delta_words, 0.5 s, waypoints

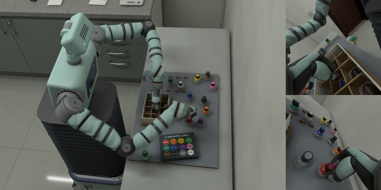R 118 1419 949, 0 100 0, 80 0 60, 20, tips 13 17 105, 13 62 105, 5 37 62. L -57 1428 1036, -3 100 -7, 7 7 100, 0, tips 12 -33 104, 17 -44 105, 3 -45 105. Base. Camera 1482, -7 78 62, 100 9 0

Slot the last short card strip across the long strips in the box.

R right 0 close 8t500506500i500496500m499500500 L left 1 down 3 open 1t500499499i500500500m500500500 B500500500
